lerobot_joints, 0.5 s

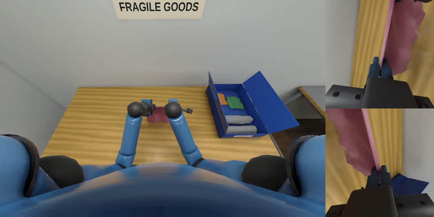R joints -32 5 130 -25 -103 -69, 482 -68 244, 60 -10 -79, 80 1 61, 8. L joints -18 -1 132 4 -92 -75, 490 64 232, 58 -27 -77, -80 0 -61, 7. Torso joints 718. Base. Head 0 58. Camera 97 0 830, 53 0 -85, 0 -100 0
{"right_j1.pos": -32.3, "right_j2.pos": 4.5, "right_j3.pos": 129.9, "right_j4.pos": -24.6, "right_j5.pos": -103.2, "right_j6.pos": -68.7, "right_grip.pos": 9, "left_j1.pos": -18.2, "left_j2.pos": -0.6, "left_j3.pos": 132.2, "left_j4.pos": 4.1, "left_j5.pos": -91.9, "left_j6.pos": -75.4, "left_grip.pos": 7, "t1.pos": 718.5, "forward.pos": 0.0, "left.pos": 0.0, "turn_left.pos": 0.0, "pan.pos": -0.1, "tilt.pos": 57.9}

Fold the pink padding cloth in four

{"right_j1.pos": -27.1, "right_j2.pos": 9.7, "right_j3.pos": 118.0, "right_j4.pos": -19.8, "right_j5.pos": -99.9, "right_j6.pos": -69.9, "right_grip.pos": 5, "left_j1.pos": -14.7, "left_j2.pos": 5.6, "left_j3.pos": 119.8, "left_j4.pos": 7.5, "left_j5.pos": -90.1, "left_j6.pos": -77.5, "left_grip.pos": 8, "t1.pos": 718.5, "forward.pos": 0.1, "left.pos": 0.0, "turn_left.pos": 0.0, "pan.pos": -0.1, "tilt.pos": 57.9}
